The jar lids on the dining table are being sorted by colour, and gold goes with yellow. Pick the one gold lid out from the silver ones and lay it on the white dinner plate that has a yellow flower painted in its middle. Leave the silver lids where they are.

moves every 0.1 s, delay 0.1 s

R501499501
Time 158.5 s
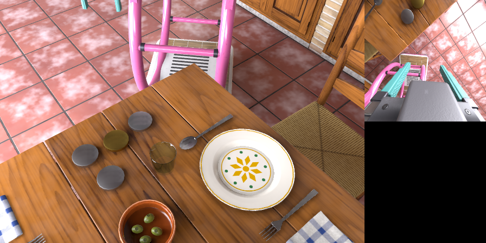C552 R446625444500600500401500513080e464482497

R502502495
R503508484
R504515472
R505520463
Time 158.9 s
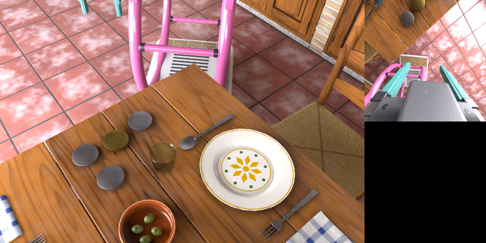C552 R447627439500600500401500513080e464483494

R506523457
R507524454
R506525454
R506526454
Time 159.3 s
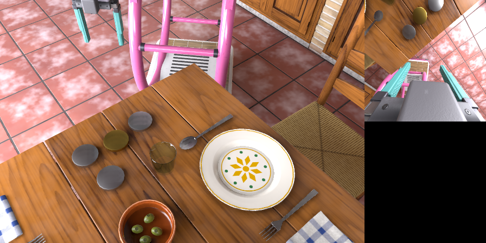C552 R449638420500600501401500513080e462493477

R506527455
R506528455
R506530456
R506531458
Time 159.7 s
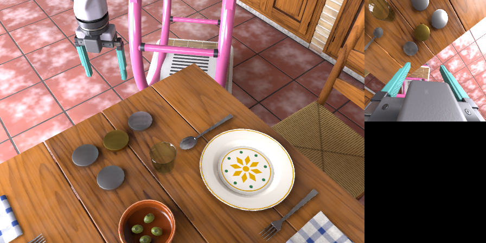C552 R451650401500600501401500514080e462507460

R505534460
R504536463
R504537469
R504534477
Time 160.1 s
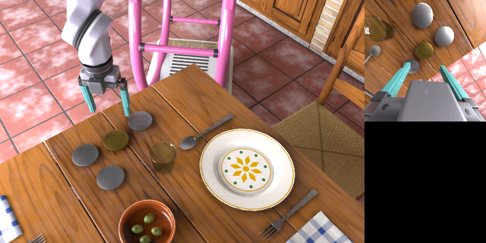C552 R453665384500600501401500513080e463524446

R502527487
R501520496
R500511501
hold
